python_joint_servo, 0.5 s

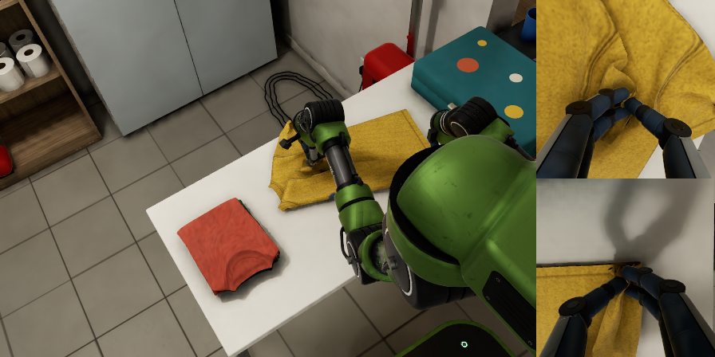R joints -9 -12 118 -14 -68 -159, 450 -189 36, 0 0 -100, -98 20 0, 0, tips 0 -7 146, 12 4 148, -12 4 147. L joints -17 22 77 -12 -60 -161, 648 65 29, 0 0 -100, 100 -1 0, 0, tips 0 7 146, 12 -4 148, -12 -1 146. Torso joints 632. Base. Camera -92 488 1136, 55 -22 -81, -51 -85 -12
right.servo_j([-0.153, -0.202, 2.059, -0.240, -1.195, -2.779])
right.gripper.move(0.000)
right.move_thumb(0.000, -0.007, 0.146)
right.move_index(0.012, 0.004, 0.148)
right.move_middle(-0.012, 0.004, 0.147)
left.servo_j([-0.303, 0.382, 1.338, -0.215, -1.053, -2.812])
left.gripper.move(0.000)
left.move_thumb(0.000, 0.007, 0.146)
left.move_index(0.012, -0.004, 0.148)
left.move_middle(-0.012, -0.001, 0.146)
torso.move(0.632)
base.move(0.000, 0.000, 0.000)

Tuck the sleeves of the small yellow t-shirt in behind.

right.servo_j([-0.160, -0.218, 2.091, -0.244, -1.212, -2.776])
right.move_thumb(0.000, 0.024, 0.126)
right.move_index(0.012, -0.022, 0.133)
right.move_middle(-0.012, -0.018, 0.133)
left.servo_j([-0.301, 0.364, 1.461, -0.202, -1.156, -2.840])
left.move_thumb(0.000, -0.024, 0.125)
left.move_index(0.012, 0.022, 0.132)
left.move_middle(-0.012, 0.022, 0.133)
